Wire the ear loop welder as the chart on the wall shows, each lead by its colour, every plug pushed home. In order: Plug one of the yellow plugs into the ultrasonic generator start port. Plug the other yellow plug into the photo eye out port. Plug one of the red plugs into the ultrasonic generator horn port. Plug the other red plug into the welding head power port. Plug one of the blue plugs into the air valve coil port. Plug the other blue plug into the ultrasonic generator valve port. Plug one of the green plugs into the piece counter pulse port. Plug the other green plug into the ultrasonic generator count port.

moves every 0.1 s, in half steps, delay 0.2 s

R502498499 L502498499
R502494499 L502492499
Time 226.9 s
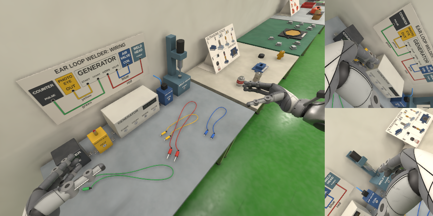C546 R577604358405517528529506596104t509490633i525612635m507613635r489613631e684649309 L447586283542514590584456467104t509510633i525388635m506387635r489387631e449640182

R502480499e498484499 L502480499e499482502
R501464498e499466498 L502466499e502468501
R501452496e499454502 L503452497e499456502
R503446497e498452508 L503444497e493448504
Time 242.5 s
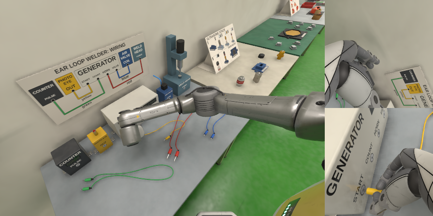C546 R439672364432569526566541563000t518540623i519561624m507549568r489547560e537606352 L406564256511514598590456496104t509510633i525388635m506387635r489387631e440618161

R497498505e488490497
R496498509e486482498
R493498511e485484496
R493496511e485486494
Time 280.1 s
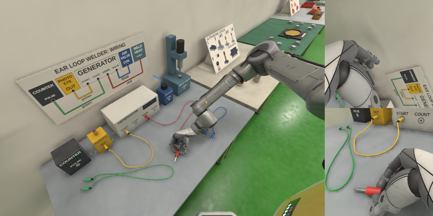C546 R506681337476575438408503539002t517538623i519565625m507547580r489543571e595581381 L406564256511514598590456496104t509510633i525388635m506387635r489387631e440618161

Rt502516494i503484492m500500496r500500497
Rt501516494m500500497r500500497
Rt502516494m500500497r500500497
Rt502516494m500500497r500500497
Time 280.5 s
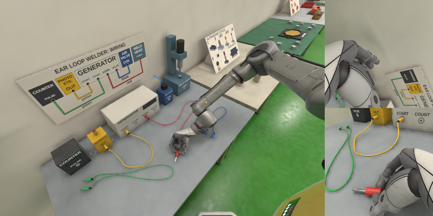C546 R505681337477575438408503538001t518538622i520563624m507547576r489543569e595581381 L406564256511514598590456496104t509510633i525388635m506387635r489387631e440618161

Rt502516494m500500497r500500497
Rt502516494m500500497
Rt502516494m500500497r500501497
R503496497t502516494m500500497
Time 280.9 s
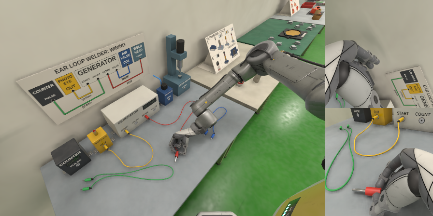C546 R505681337477575438408503538000t518539623i521564624m507547572r489544566e594581381 L406564256511514598590456496104t509510633i525388635m506387635r489387631e440618161

R504490499498502499500t502516493m500501497r500501497
R507480506498506499500t502515493r500501497
R509470515496510499500t502515494m500501499r500501497
R517468529494516498500t502515494r500501498
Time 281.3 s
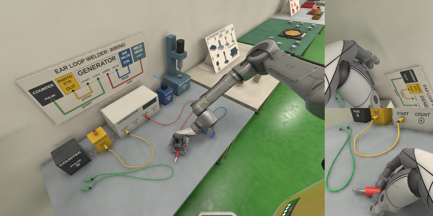C546 R506680337476574437408504539001t518539622i521564624m507548568r489545563e595580382 L406564256511514598590456496104t509510633i525388635m506387635r489387631e440618161

R522468543493522496500t502515494
R527470555491528494500t502515494
R528472561489532493500t502515494
R529474563489534495500t502515494
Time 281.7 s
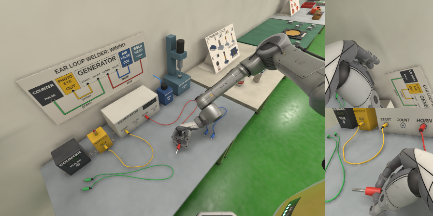C546 R510672346468572438416509554001t518539622i521564624m507548568r489547560e605573382 L406564256511514598590456496104t509510633i525388635m506387635r489387631e440618161

R531474564489534495500t502515494
R532476562489534493500t502515494
R530474561491536494500t502515494
R530474561491536494500t502515494
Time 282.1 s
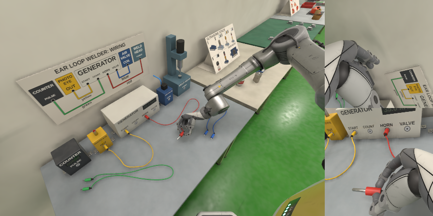C546 R515667361456569442434519573001t518539622i521564624m507548568r489547560e615568380 L406564256511514598590456496104t509510633i525388635m506387635r489387631e440618161

R532476562489534493500t502515494
R530474561489534493500t502515494e532480490
R528474561491534494500t502515494e534486488
R530478561491534494500t502515494
